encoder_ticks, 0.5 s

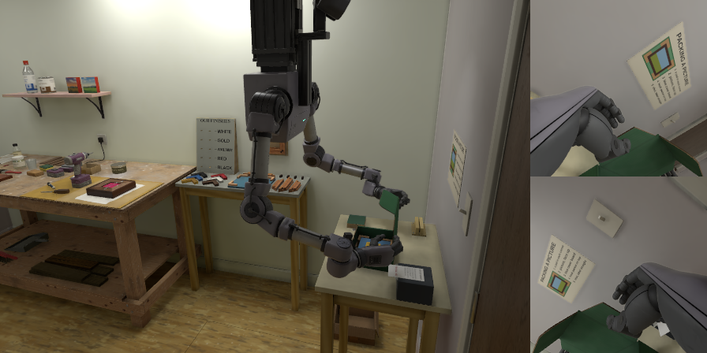R joints -6 20 84 125 -47 -16, 460 -176 183, 17 98 5, 99 -17 0, 27, tips 15 26 124, 22 68 125, 5 68 126, -11 40 66, -27 38 60. L joints -4 21 82 125 -50 -16, 462 184 184, 14 -99 6, -99 -14 0, 28, tips 15 -25 124, 22 -68 125, 5 -68 125, -11 -40 66, -27 -38 59. Torso joints 748. Base. Camera 524 -1380 811, -38 87 -32, 92 39 -4
1984,2281,3002,3468,1512,1867,27,15,26,124,22,68,125,5,68,126,-11,40,66,-27,38,60,2001,2291,2979,3475,1484,1870,28,15,-25,124,22,-68,125,5,-68,125,-11,-40,66,-27,-38,59,748,0,0,2048

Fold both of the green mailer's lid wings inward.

2004,2269,2990,3438,1490,1884,28,15,26,124,22,68,125,5,69,126,-11,40,66,-27,38,59,1996,2278,2994,3458,1501,1876,28,15,-25,124,22,-68,125,5,-68,125,-12,-41,66,-27,-38,59,748,0,0,2048
